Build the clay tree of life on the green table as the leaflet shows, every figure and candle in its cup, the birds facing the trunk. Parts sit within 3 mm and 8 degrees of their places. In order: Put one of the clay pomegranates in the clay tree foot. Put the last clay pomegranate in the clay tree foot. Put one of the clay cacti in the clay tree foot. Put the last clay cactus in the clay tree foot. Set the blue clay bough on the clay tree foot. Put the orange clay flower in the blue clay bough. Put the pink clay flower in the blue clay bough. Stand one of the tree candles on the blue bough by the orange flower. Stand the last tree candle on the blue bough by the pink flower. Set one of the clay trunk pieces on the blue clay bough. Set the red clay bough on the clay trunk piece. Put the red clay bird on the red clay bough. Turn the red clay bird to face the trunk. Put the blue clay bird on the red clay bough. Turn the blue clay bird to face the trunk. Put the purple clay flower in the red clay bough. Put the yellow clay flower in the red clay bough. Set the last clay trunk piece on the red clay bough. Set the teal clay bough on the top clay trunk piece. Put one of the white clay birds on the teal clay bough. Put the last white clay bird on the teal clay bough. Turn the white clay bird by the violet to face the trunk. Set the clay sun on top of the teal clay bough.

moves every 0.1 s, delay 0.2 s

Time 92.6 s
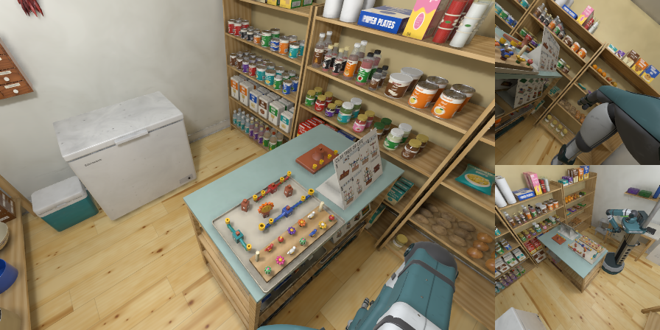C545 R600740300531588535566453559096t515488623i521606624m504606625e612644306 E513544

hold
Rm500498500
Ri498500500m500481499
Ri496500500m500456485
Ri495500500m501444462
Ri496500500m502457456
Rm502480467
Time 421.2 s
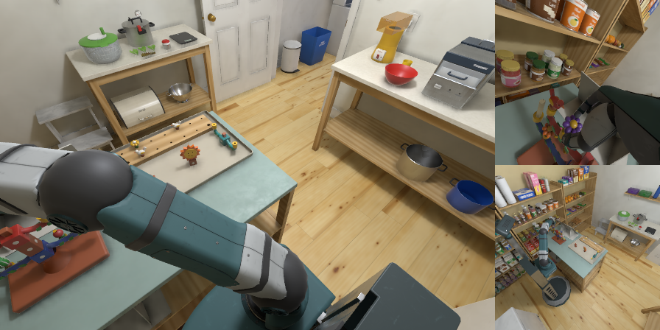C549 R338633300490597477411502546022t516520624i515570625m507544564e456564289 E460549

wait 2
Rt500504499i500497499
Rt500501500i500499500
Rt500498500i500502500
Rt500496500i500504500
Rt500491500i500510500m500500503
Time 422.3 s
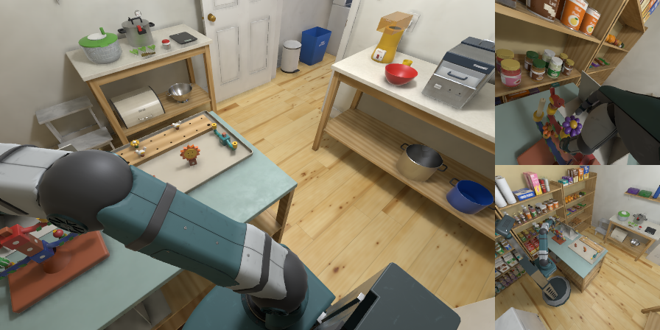C549 R338634300490597477411502546035t515512625i515581625m507544568e456564289 E460549

hold
R500495500m499500502
R500487500
R502480506500501501500
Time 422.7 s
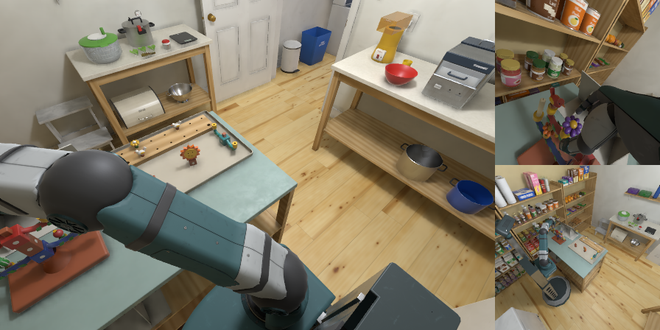C549 R338634300490597477411502546036t515511624i515582625m507544573e456564289 E460549

R505477517500503501500
R509481531499506502500
R513488543499509502500
R516494549499510503500
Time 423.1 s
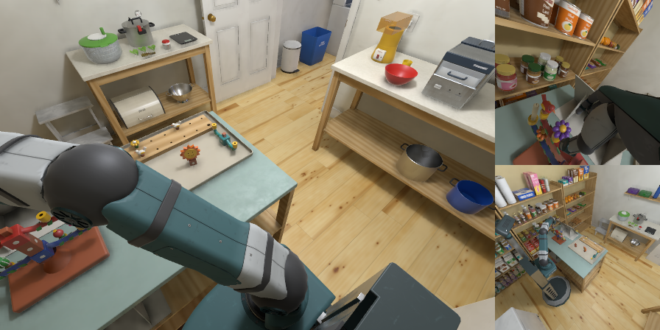C549 R340626305488597477413501549036t515511624i515582625m506543574e458563290 E460549

R516497552500510503500
R516499553500510503500
R516500554500510503500
R517501554500510503500
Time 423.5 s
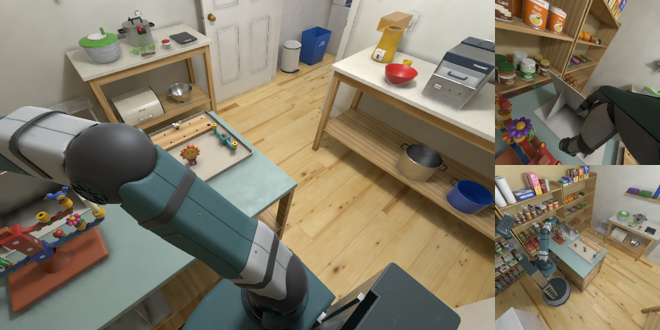C549 R345623325481596478421498561036t515511624i515582625m506543574e463559295 E460549

R517501553500510503500
R517501553500510504500
R516501553501510504500
R516501554501510503500
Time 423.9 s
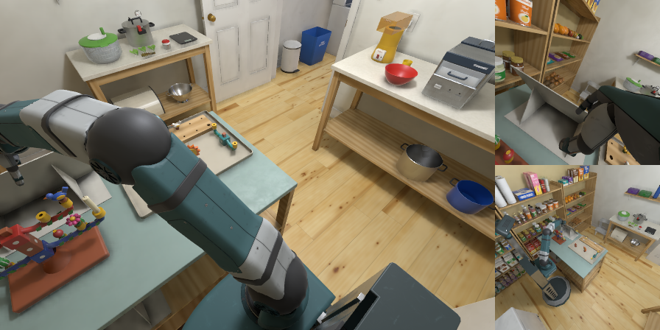C549 R352624347473595481431495572036t515511624i515582625m506543574e467558302 E460549

R517501554500510503500
R517501553501510503500
R517501553501509503500
R517501553501509503500
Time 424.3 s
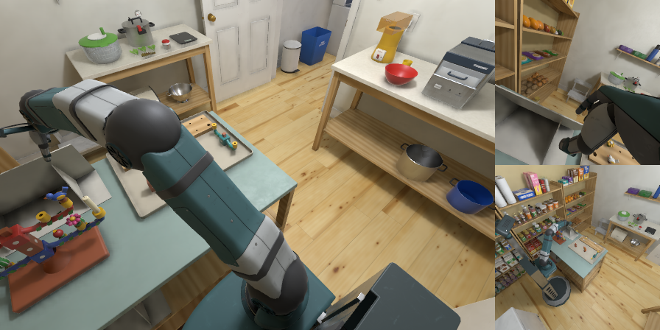C549 R358624369466593486443491581036t515511624i515582625m506543574e469560309 E460549

R516502553501509504500
R517501553501509504500
R517501553501509503500
R517501553501509503500
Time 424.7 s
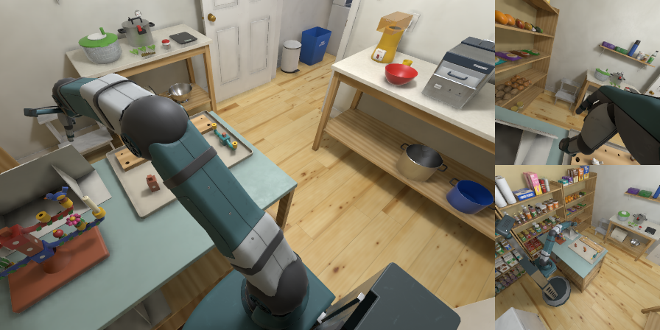C549 R363624388461592491453488587036t515511624i515582625m506543574e469564317 E460549

R517502553502509504500
R517505552502508504500
R516509551502508503500
R515517548501507503500
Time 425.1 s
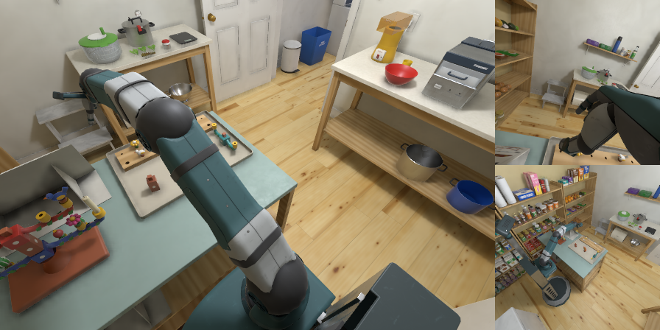C549 R370625411456590498465485593036t515511624i515582625m506543574e469570326 E460549

R514526545501507503500
R513534538502506503500
R510542530502504502500
R507548520501503501500
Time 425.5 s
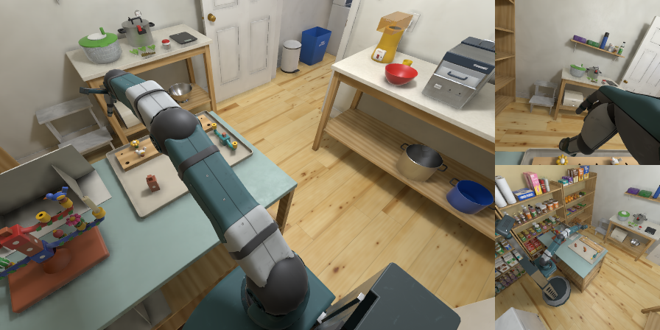C549 R376634433452588504477483596036t515511624i515582625m506543574e468582336 E460549

R504553511
R502553505501501501500
R501553501
R501548500
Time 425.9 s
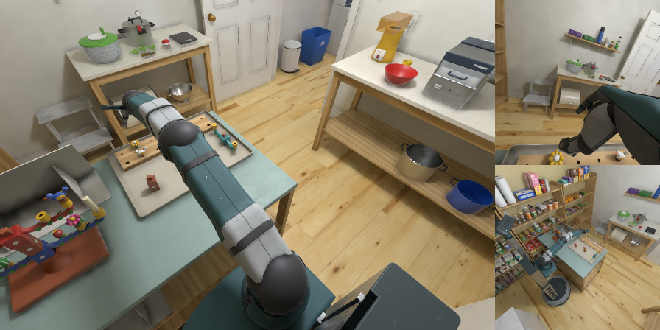C549 R378651440451587507480482596036t515511625i515582625m506543574e467595342 E460549

R500542500
R500532500
R500522500
R501514500
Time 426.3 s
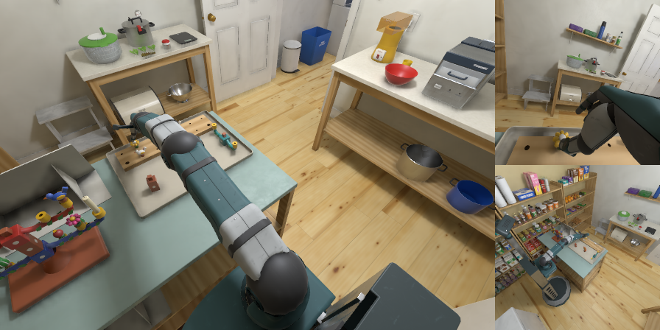C549 R379672440451587507481481596036t515511624i515582625m506543574e465604345 E460549

R501510500
R500506500
R500503500
R500502500
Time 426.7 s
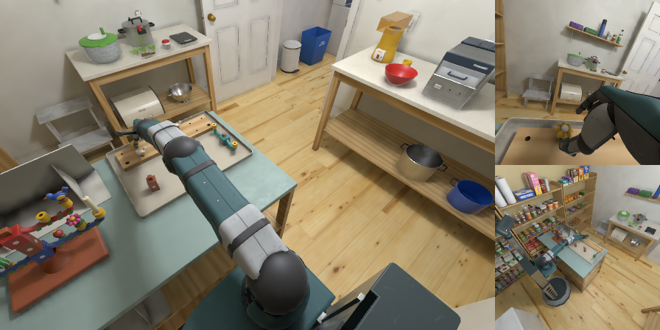C549 R379679440451587507481481596036t515511625i515582625m506543574e465609345 E460549

hold
hold
hold
R497506500
R494512501500499500500
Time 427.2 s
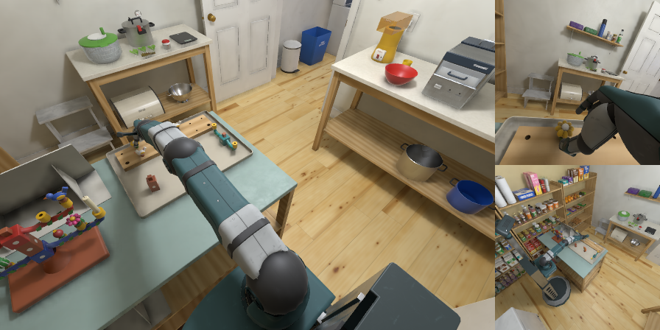C549 R379680440451587507481481596036t515511625i515582625m506543574e465610345 E460549

R492514501
R493512501
R495508501
R497505501
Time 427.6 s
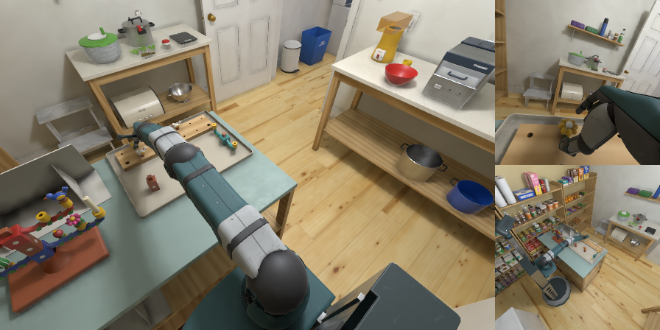C549 R377684441451587507480481596036t515511624i515582625m506543574e464616346 E460549

R499503500
hold
hold
Rt500505500i500495500
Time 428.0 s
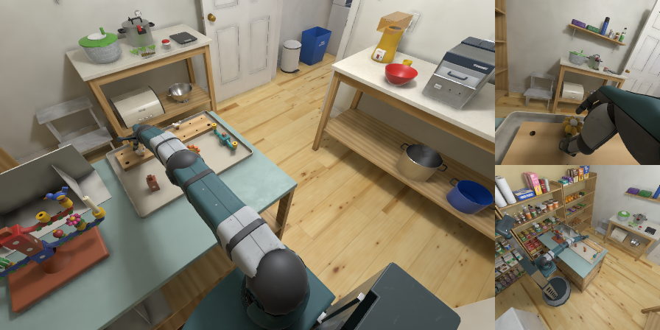C549 R375687441451587507480481596036t515511624i515582625m506543574e463621346 E460549

hold
Ri500495500
Rt500504500i500495500
Rt500504500i500495500
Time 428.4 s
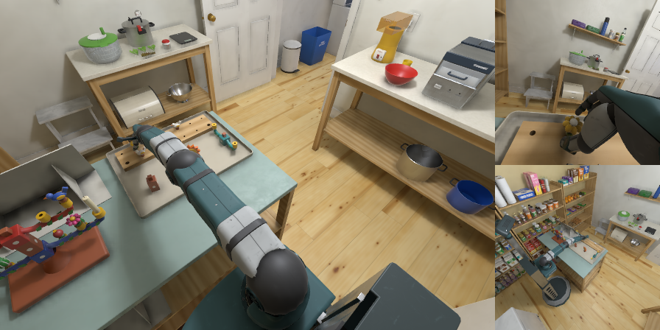C549 R375687441450587507480481596030t516515625i515578625m506543574e463621346 E460549

Ri500495500
Rt500504500i500495500
Rt500504500i500495500
Rt499500500i500499500
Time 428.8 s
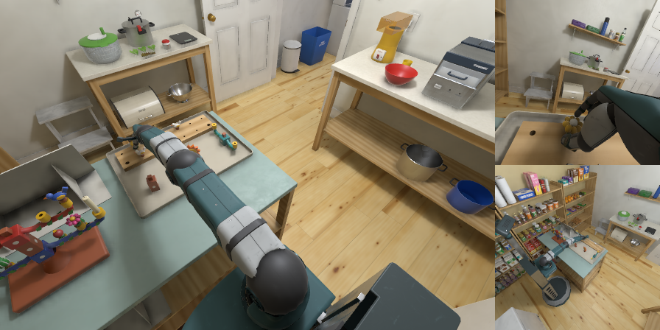C549 R375687441450587507480481596024t516519625i515573625m506543574e463621346 E460549

Rt499504499i500496499m500500499
Rt500507499i501493499m501500497
hold
R500498500t501508499i501493499m500500497
R500493500m500500497
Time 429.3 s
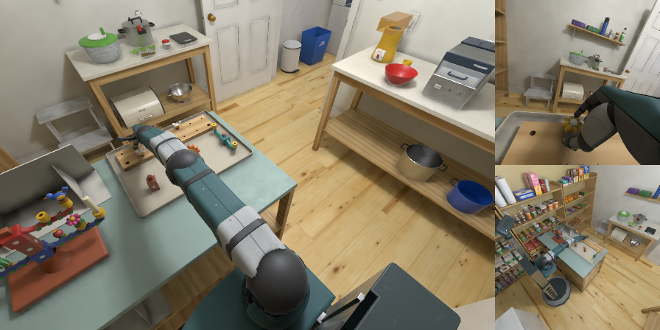C549 R375687441450587507480481596022t515520624i515572625m506543573e463621346 E460549

R500486500i500493499m500500497
R500479500m500500497
R500471500
R500465500m500500497
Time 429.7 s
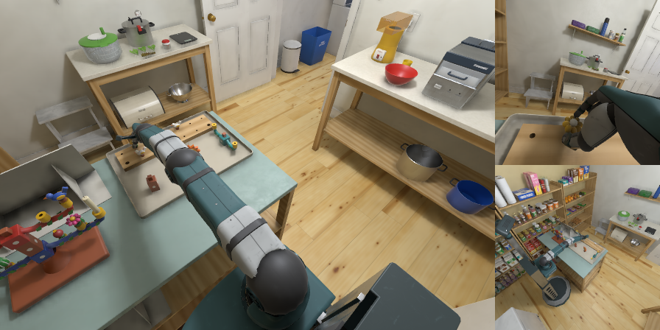C549 R375684441450587507480481596022t515520625i516571625m506544569e463619345 E460549

R500459499
R500455494
R499452487500499500500m500501498
R499454477500498499500
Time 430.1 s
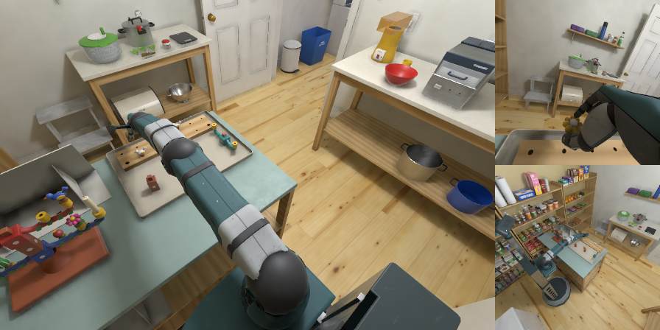C549 R375672441450587507480481596022t515520625i515571626m506544567e464608345 E460549

R498460467500497499500
R497467459500496500500
R497472455499496500500
R497477452499495499500
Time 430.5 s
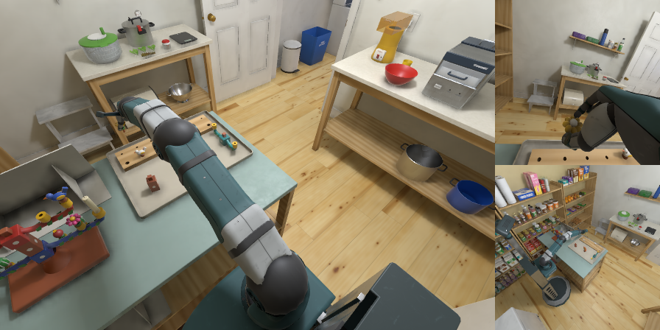C549 R375651432450586506477480595022t515520625i515571626m506545564e466589338 E460549

R497482450500494499500
R496485448500494499500
R496485448499494500500
R496486448499494500500
